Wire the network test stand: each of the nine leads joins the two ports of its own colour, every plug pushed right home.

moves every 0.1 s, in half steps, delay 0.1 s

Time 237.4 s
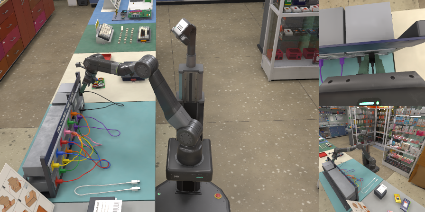C533 R373772710449586500499500600014e477706658

R490500499500500500500
R499500497
R501500498
hold
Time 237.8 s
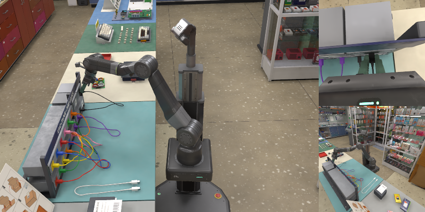C533 R373772710450587499499500600014e477706657

hold
R499500497500500500513
hold
hold
hold
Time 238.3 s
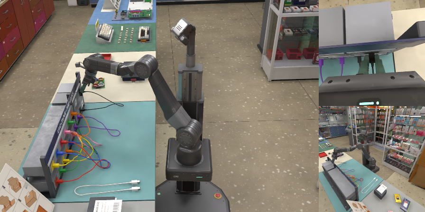C533 R372772710450587499499500600027e477706658

hold
hold
hold
hold
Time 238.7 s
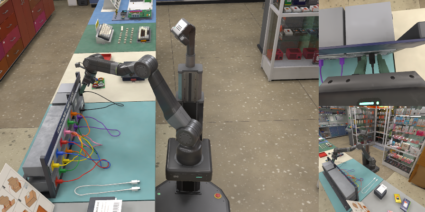C533 R372772710450587499499500600027e477706657

R511480497
R525462493502498501500
R543450478501482503500
R555452454500466500500
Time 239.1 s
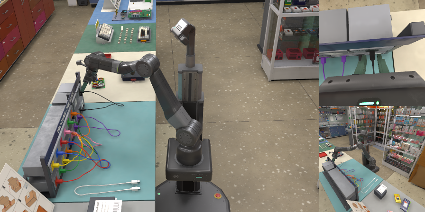C533 R377766709450586497494500600027e482703656

R557470426500454500500
R555496402500448500500
R552512391500446500500
R551516388498444499500
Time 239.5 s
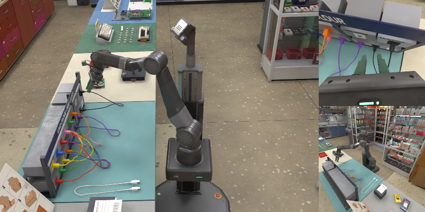C533 R389763690454586480459499591027e492697650

R551518388498444499500
R551518388500446500500
R550518390500446500500
R550518390498446499500
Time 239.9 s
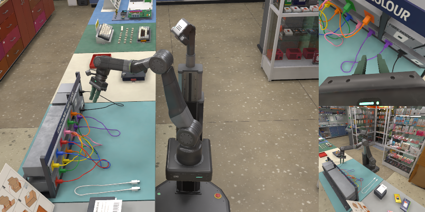C533 R399767667465586463427499568027e499693644

R548518389498446499500
R548518389500446500500
R549518392500446500500
R549518392498446499500
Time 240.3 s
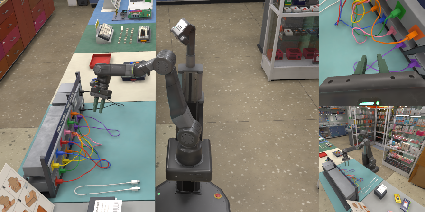C533 R409772644482586452406499534027e502692638

R549518392498446499500
R549518394498446499500
R548518396500448500500
R546516395500448500500
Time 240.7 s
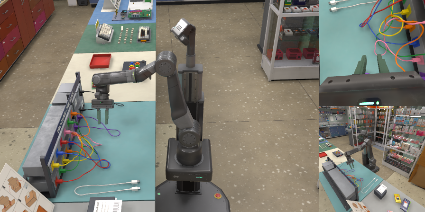C533 R419776622502586449400500496027e503691633

R547516393498448499500
R546518395498450499500
R548518398498450499500
R548516398500450500500
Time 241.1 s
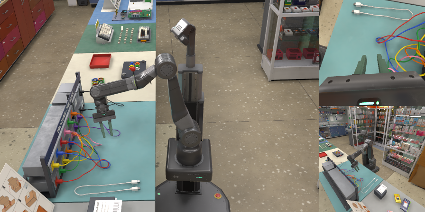C533 R429780600521586453409500459027e502692626

R547516400500450500500
R545516399498450499500
R545518399499450497500
R545518399498450499500
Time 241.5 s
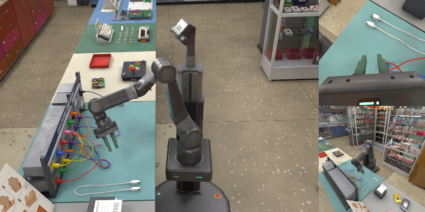C533 R438783578538585464430500428027e499693617

R546516401498450499500
R546516403500452500500
R544516403500452500500
R546518403498452499500
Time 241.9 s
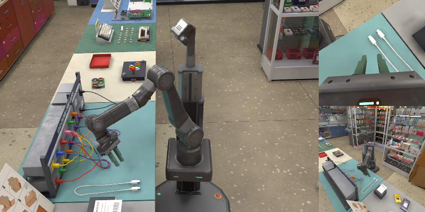C533 R447787557548585480461501408027e496697605

R545524412498454499500
R543532424498458499500
R536536453498468499500
R525536481500480500500
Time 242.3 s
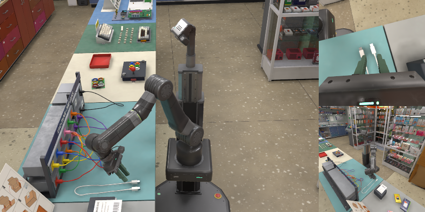C533 R456794541553585495490500400027e494702592

R513522500500492500500
hold
R503498503
hold
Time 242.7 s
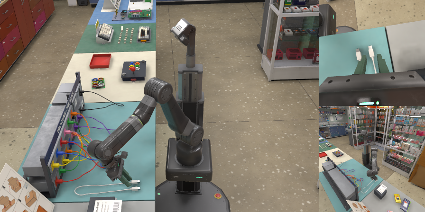C533 R458797541553585497494500400027e494703590

hold
hold
R501498503
R501498504
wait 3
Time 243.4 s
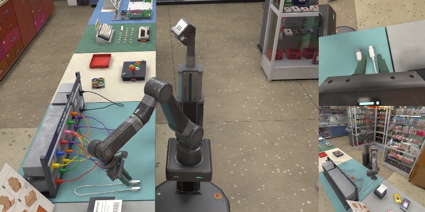C533 R457797541553585497494500400027e494703591

R506506500499494496500
R508516501499488489500
R513526500499482483500
R515530500500480481500
R519536500500486487500
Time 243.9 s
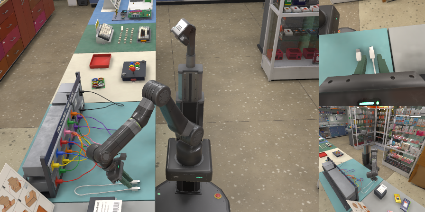C533 R459801541560580502504500400027e489708585

R518536502
R514520502
R505506504500500500500
hold
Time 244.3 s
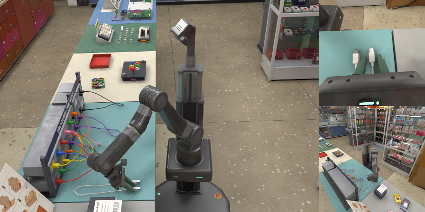C533 R462807541563577505508500400027e488709583

hold
R502498501500500500472
hold
hold
hold
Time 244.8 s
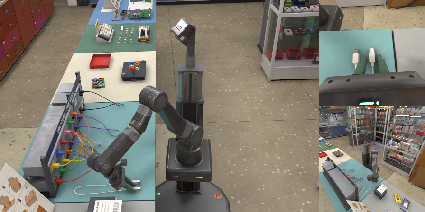C533 R462807541564577505508500400019e488709583

hold
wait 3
R494480500
R483458501500502500500
R472432502500516500500
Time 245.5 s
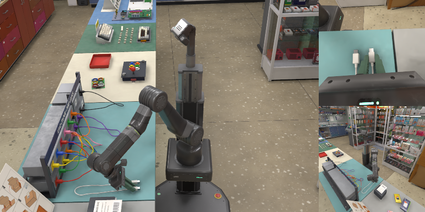C533 R461804541564577505508500400015e488709584

R465416505500530500500
R457414528500540500500
R456424553500544500500
R459446577500546500500
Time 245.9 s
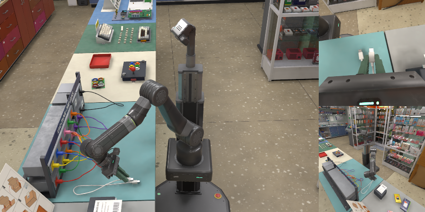C533 R452788544563577491485500401015e489703596

R466468592500544500500
R470482602500544500500
R471486604502544501500
R470486606502544501500
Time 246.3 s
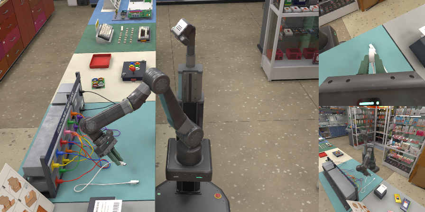C533 R445781564556577470453500412015e493697611

R471488604501544503500
R471488604499544502500
R471488604500544500500
R468488605502546501500
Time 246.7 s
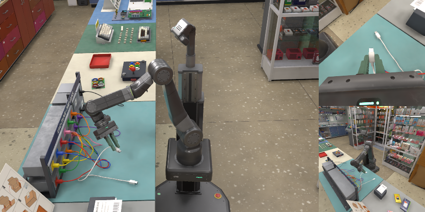C533 R438779586543577453427500432015e497693623

R470488606502546501500
R470488606502544501500
R470488608500544500500
R470488608500546500500
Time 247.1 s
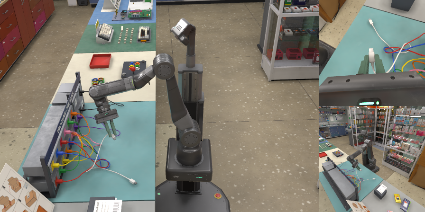C533 R431776609525577442408500460015e501692632

R470486608502548501500
R470486608502548501500
R468488607502546501500
R468488607502546501500
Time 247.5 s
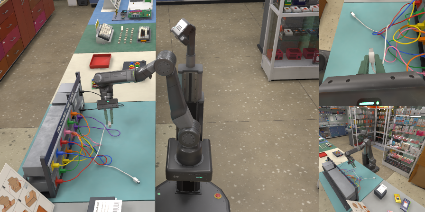C533 R424774633504577437400500494015e502692639

R468488607502548501500
R469488610500548500500
R468488612500548500500
R466488611502548501500
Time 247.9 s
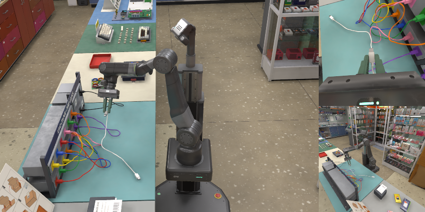C533 R417771656482577439404500528015e502693646

R467486609502550501500
R467486609500550500500
R468486612500550500500
R466486613502550501500
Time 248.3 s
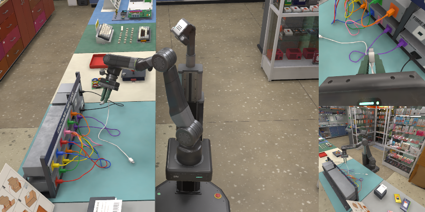C533 R410769680462577449421501561015e500694653

R466486613502550501500
R466488613502550501500
R464494612502550501500
R454516599502550501500
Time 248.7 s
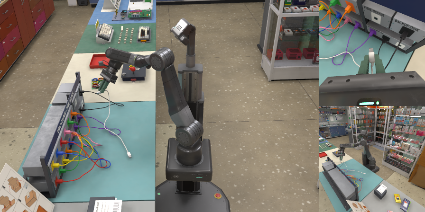C533 R402766705446578467448500585015e496697660

R445542581502550501500
R439570548502550501500
R439584518502546501500
R448584500502538501500
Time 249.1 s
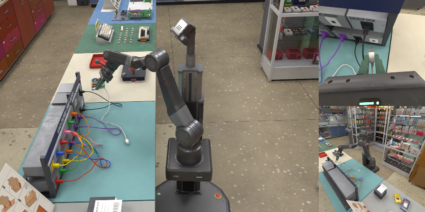C533 R390777720438578488481500598015e488702663

R456574492500530500500
R471556480500518500500
R483540469
R486528472
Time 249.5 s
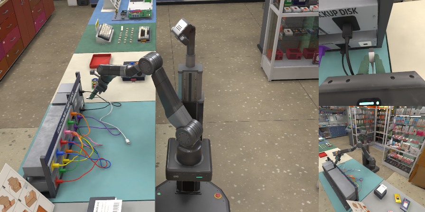C533 R382791719437578499500500600015e482705662

R483526480
R489516488
R497504495
hold
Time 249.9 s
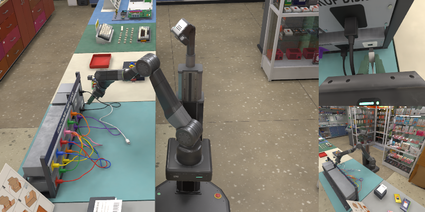C533 R379796715437578499500500600015e480706662

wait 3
R501498496
R502498494
R502498494
hold
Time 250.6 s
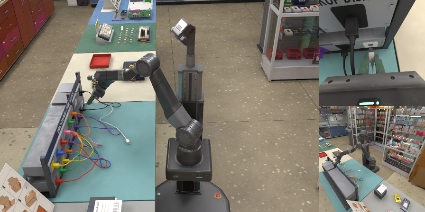C533 R379796715437578499499500600015e480706662

hold
R496498499
R492498499
R488498498
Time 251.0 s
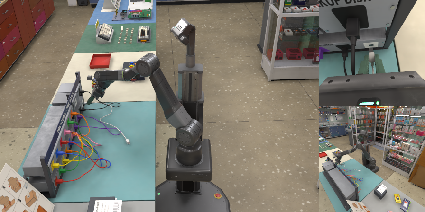C533 R378796715437578499499500600015e479706662

R488498498
R486498498
R484500497
R480500496501500503500
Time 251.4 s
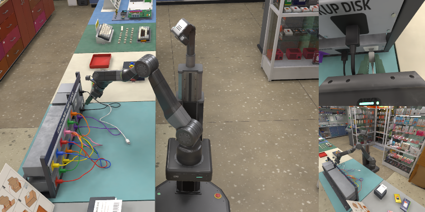C533 R376796715437578499499500600015e477708662

R474502496
R474506496501500504500
R472510497500500506500
R473506498499500502500
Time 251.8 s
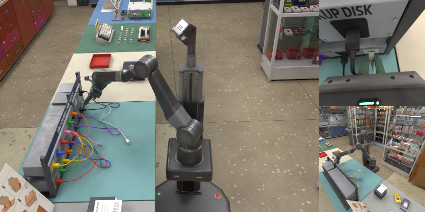C533 R373796715435576500499500600015e476709663

R481500500
R490500499501502498500
R499500497501502498500
R499500496
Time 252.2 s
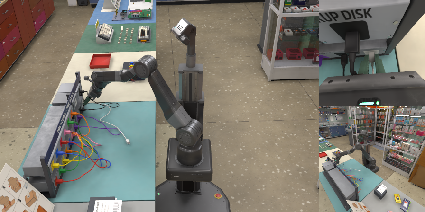C533 R373796715436577499499500600015e476709663

hold
R499500497
hold
R499500497501500498513
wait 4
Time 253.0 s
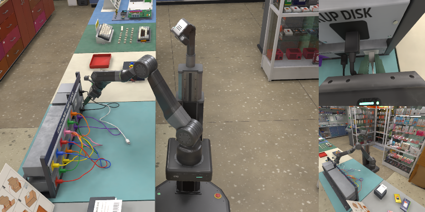C533 R373796715436577499499500600027e476709663

hold
hold
hold
R509482497
R522462497501498498500
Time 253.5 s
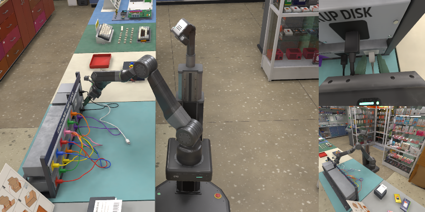C533 R374795715436577499499500600028e477708662

R540438494501484498500
R555430484501468496500
R568440459502456494500
R576460432502448494500
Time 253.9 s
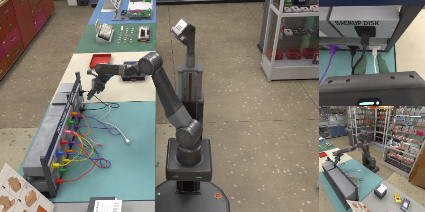C533 R384783711439578487479499598027e486702661

R579482412501444496500
R577498403499444496500
R574504400502444494500
R574506402502444494500
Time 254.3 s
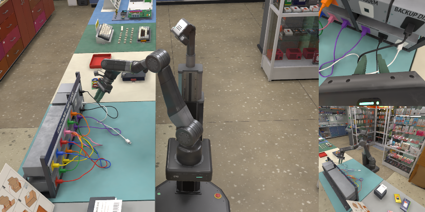C533 R400781692451581466442499581028e494697655

R574506402501444496500
R574506402503444497500
R574506402503444497500
R571504403503446497500
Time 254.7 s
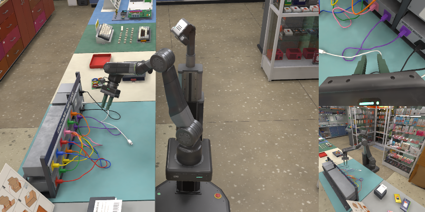C533 R415783671470582452414500552028e500693648

R570504405505446497500
R573506404505446497500
R573506404505446497500
R570506405504446499500
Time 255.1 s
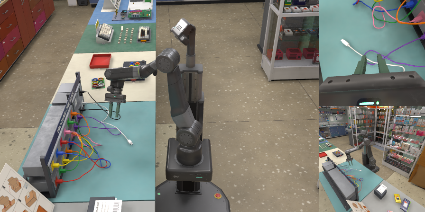C533 R430784651492584447401500515028e507690641

R570506407504446499500
R569508409503448499500
R564514413503450499500
R557522422504454501500
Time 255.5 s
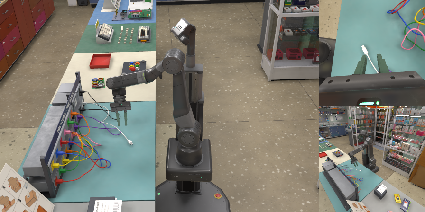C533 R444786632512586450403500476028e514689634

R539530445502466501500
R521534469502480501500
R506524487500492500500
hold
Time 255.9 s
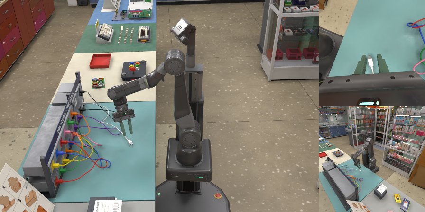C533 R450792624520587454409500459028e513689632

hold
hold
R498502512500494500500
R494508525500488500500
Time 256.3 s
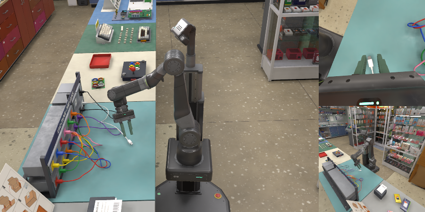C533 R449792625521587455409500458028e512689632

R493522536500482500500
R495538534500478500500
R501546515500484500500
R510548495
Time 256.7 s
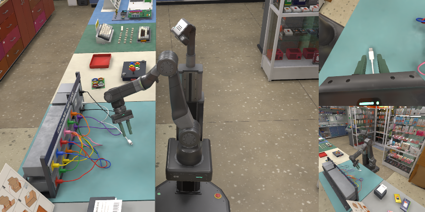C533 R448800631527586457415500447028e503691634

R513542485
R511534487
R507520492
hold
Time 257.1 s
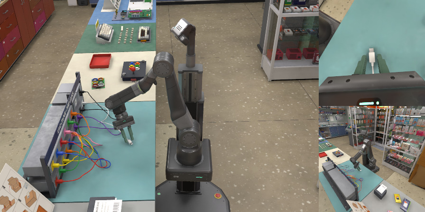C533 R450807629527586457416500446028e499692634

hold
hold
R501500498500500500472
hold
hold
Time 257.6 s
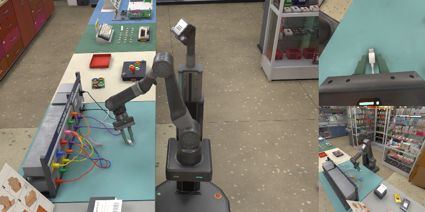C533 R450807629527586457416500446028e499692634

R503498499
hold
hold
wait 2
R498482506
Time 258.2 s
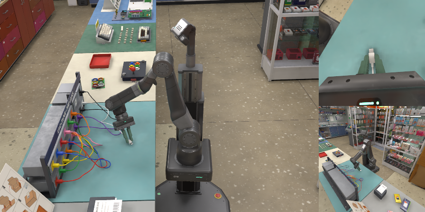C533 R450807629527586457416500446015e499692634

R491460514500504500500
R484436524500524500500
R477420533500546500500
R463414543502562501500
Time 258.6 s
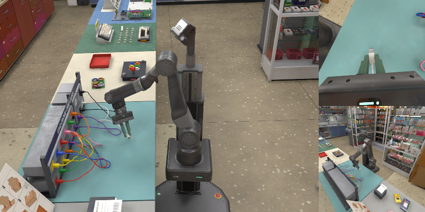C533 R446795633519586454408500462015e507690635

R448420551500570500500
R431436558500574500500
R419454562500574500500
R411466562500574500500
